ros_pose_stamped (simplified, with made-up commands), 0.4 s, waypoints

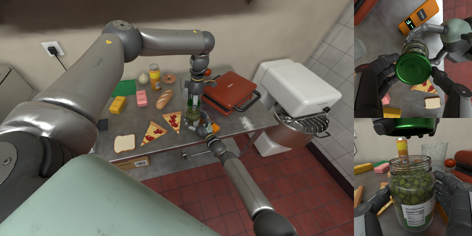R 635 228 862, 55 83 -4, 84 -55 0, 76, tips 0 -48 145, 23 45 147, 0 46 146, -23 46 146. L 644 239 965, -1 1 -100, -89 -46 1, 64, tips 0 41 145, 23 -33 146, 0 -41 147, -23 -33 146. Camera 124 41 1522, 54 31 -78, 50 -87 0
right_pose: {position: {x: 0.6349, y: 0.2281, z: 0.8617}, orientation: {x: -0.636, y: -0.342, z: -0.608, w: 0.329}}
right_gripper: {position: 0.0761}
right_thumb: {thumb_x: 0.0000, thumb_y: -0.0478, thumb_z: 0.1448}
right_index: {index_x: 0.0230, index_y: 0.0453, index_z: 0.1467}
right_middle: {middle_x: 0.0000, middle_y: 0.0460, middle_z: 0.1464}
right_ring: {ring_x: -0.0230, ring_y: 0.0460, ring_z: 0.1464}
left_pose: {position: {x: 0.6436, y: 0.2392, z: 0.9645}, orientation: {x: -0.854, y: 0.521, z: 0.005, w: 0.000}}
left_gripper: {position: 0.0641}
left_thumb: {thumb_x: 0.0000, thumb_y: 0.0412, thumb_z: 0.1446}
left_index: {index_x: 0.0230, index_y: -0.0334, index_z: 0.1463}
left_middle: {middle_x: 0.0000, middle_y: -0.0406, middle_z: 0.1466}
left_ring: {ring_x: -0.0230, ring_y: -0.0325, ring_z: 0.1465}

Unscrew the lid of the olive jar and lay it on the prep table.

right_pose: {position: {x: 0.6025, y: 0.1827, z: 0.8833}, orientation: {x: -0.601, y: -0.393, z: -0.583, w: 0.381}}
right_gripper: {position: 0.0607}
right_thumb: {thumb_x: 0.0000, thumb_y: -0.0121, thumb_z: 0.1372}
right_index: {index_x: 0.0230, index_y: 0.0250, index_z: 0.1446}
right_middle: {middle_x: 0.0000, middle_y: 0.0255, middle_z: 0.1444}
right_ring: {ring_x: -0.0230, ring_y: 0.0256, ring_z: 0.1444}
left_pose: {position: {x: 0.6420, y: 0.2382, z: 0.9695}, orientation: {x: -0.854, y: 0.521, z: 0.006, w: 0.000}}
left_gripper: {position: 0.0491}
left_thumb: {thumb_x: 0.0000, thumb_y: 0.0072, thumb_z: 0.1350}
left_index: {index_x: 0.0230, index_y: -0.0133, index_z: 0.1415}
left_middle: {middle_x: 0.0000, middle_y: -0.0211, middle_z: 0.1437}
left_ring: {ring_x: -0.0230, ring_y: -0.0136, ring_z: 0.1420}
